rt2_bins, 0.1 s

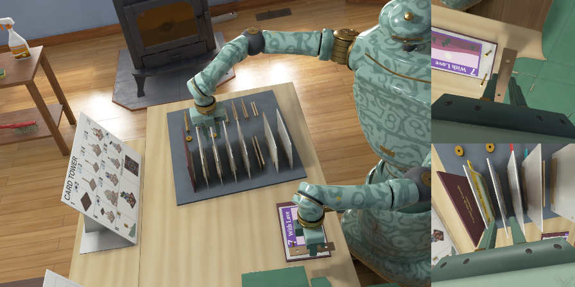R 591 -383 182, 0 -1 -100, -86 51 0, 28. L 651 117 110, 1 -1 -100, 58 81 0, 25. Base. Camera 1203 674 1257, -37 -64 -67, -77 62 -16

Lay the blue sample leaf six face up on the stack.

0 128 127 125 127 127 128 190 127 127 127 128 128 127 220 128 128 128
